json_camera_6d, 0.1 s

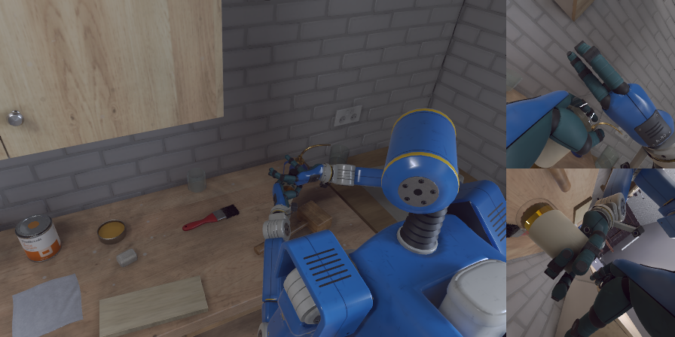R 93 -11 1259, -82 -48 30, -53 48 -70, 96, tips 15 -8 124, 21 103 125, 4 102 125. L 157 51 1307, 76 -36 54, 63 60 -48, 5, tips 23 -36 121, 25 -70 125, 5 -43 105. Base. Camera 995, 3 -80 -59
{"right": {"position": [0.093, -0.011, 1.259], "rotation": [-0.195, 0.735, 0.650, -0.534, 0.476, -0.698], "gripper": 0.096, "thumb": [0.015, -0.008, 0.124], "index": [0.021, 0.103, 0.125], "middle": [0.004, 0.102, 0.125]}, "left": {"position": [0.157, 0.051, 1.307], "rotation": [0.154, -0.710, -0.687, 0.634, 0.604, -0.482], "gripper": 0.005, "thumb": [0.023, -0.036, 0.121], "index": [0.025, -0.070, 0.125], "middle": [0.005, -0.043, 0.105]}, "base": [0.000, 0.000, 0.000]}

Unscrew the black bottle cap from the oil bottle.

{"right": {"position": [0.094, -0.011, 1.259], "rotation": [-0.195, 0.734, 0.650, -0.535, 0.476, -0.698], "gripper": 0.096, "thumb": [0.015, -0.008, 0.124], "index": [0.021, 0.103, 0.125], "middle": [0.004, 0.103, 0.125]}, "left": {"position": [0.157, 0.051, 1.307], "rotation": [0.157, -0.711, -0.686, 0.634, 0.605, -0.482], "gripper": 0.000, "thumb": [0.023, -0.053, 0.116], "index": [0.024, -0.064, 0.124], "middle": [0.005, -0.039, 0.102]}, "base": [0.000, 0.000, 0.000]}
